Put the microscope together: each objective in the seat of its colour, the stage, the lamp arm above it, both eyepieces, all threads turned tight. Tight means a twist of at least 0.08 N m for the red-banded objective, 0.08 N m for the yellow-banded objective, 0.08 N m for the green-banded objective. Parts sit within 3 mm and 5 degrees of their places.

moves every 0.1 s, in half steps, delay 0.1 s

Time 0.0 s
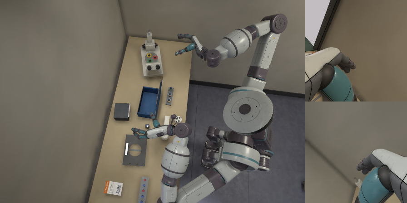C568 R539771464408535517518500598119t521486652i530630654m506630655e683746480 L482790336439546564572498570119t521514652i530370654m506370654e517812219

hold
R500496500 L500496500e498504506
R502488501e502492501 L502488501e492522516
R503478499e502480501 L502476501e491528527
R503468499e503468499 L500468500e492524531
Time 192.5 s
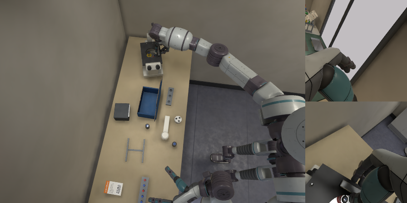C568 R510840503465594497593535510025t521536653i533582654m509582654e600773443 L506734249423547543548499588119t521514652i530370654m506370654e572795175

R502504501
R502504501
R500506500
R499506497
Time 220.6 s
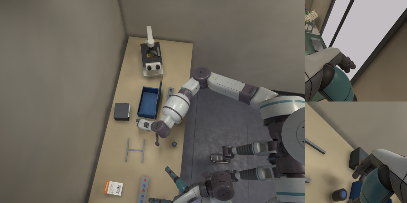C568 R485851350509594532406498533054t522521653i534595654m509596655e577796413 L506734249423547543548498588119t521514652i530370654m506370654e572795175

hold
R500502500500500500500
hold
R500502500
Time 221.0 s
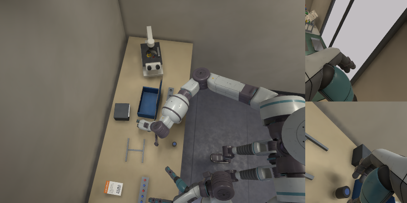C568 R485852350511594532406500533054t522521653i534595654m509596655e577797413 L506734249423546543548498588119t521514652i530370654m506370654e572795175

R497514503
R494530504
R496542507
R496544507
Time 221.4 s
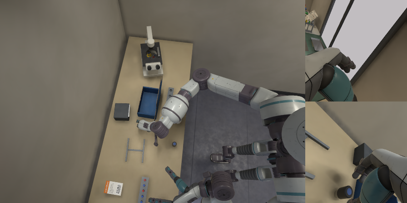C568 R484857351511594532406500533054t522521653i534595654m509596655e578799413 L506734249423547543548498588119t521514652i530370654m506370654e572795175

R499544508
R501542504500500500500t500502500i500499500m500498500e503512497
R501534504t500506500i500496500m500495500e503506499
R501526504m500495500
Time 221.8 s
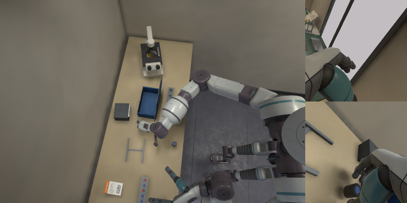C568 R484866352512594532406500533050t522523653i534594654m509593655e579801412 L506734249423547543548499588119t521514652i530370654m506370654e572795175

R501514503t500505500i500496500m500495500
Rt500504500i500496500m500495500
Rt500504500i500496500m500495500
Rt500504500i500496500m500495500
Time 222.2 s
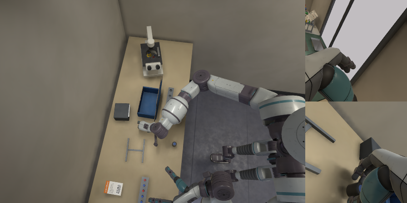C568 R484868353511594532406500533038t522529653i534589654m509587655e579802412 L506734249423546543548498588119t521514652i530370654m506370654e572795175

Rt500504500i500496500m500495500
Rt499504500i500496500m500495500
Rt499505500i500496500m500495500
Rt500505500i500496500m500495500
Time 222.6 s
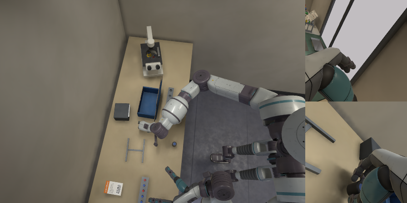C568 R484868353511594532406500533029t521533654i534584654m509581655e579802412 L506734249423546543548498588119t521514652i530370654m506370654e572795175

Rt500499500i500496501m501500500
Ri500496500
Ri500495500m500501499
Rt500508499i499498500m499496499
